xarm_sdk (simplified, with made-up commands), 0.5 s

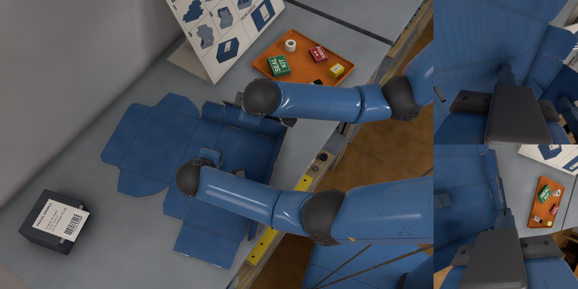R 527 -104 934, 25 -46 -85, 3 -88 48, 2. L 577 11 815, 3 -66 -75, 3 -75 66, 0. Base. Camera 323 530 1818, 23 -48 -85, -92 -38 -4
right.set_servo_cartesian([527.0, -104.0, 934.0, 150.6, -11.5, 8.6])
right.set_gripper_position(20)
left.set_servo_cartesian([576.8, 11.0, 815.1, 138.7, -0.3, 2.3])
left.set_gripper_position(0)
base.move(0.0, 0.0, 0.0)

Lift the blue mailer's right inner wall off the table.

right.set_servo_cartesian([527.5, -93.4, 930.4, 149.1, -12.7, 10.0])
right.set_gripper_position(382)
left.set_servo_cartesian([574.1, 9.5, 797.4, 140.0, -0.1, 2.4])
left.set_gripper_position(1)
base.move(-0.1, 0.2, 0.0)
